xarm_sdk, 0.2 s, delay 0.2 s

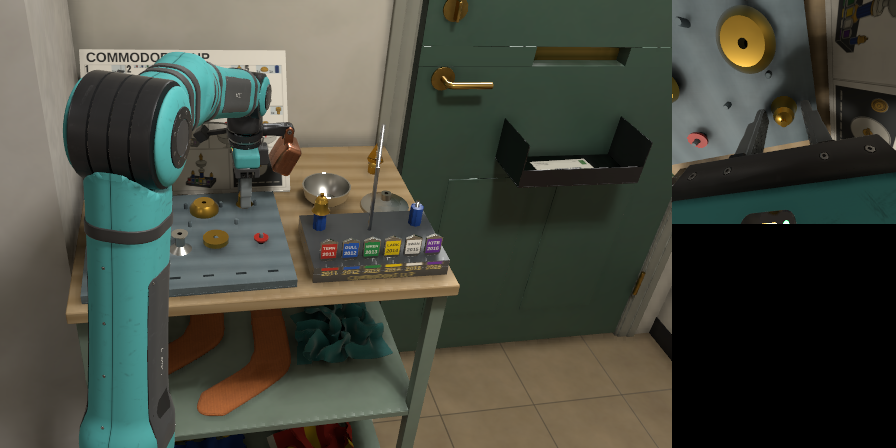R 695 -56 820, 0 0 -100, 97 26 0, 44. Camera -502 -244 1590, 82 0 -57, 5 -100 8
arm.set_servo_cartesian([695.2, -56.5, 819.9, 179.9, 0.0, 105.0])
arm.set_gripper_position(339)

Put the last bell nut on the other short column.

arm.set_servo_cartesian([695.0, -57.1, 825.6, 180.0, 0.1, 105.0])
arm.set_gripper_position(0)
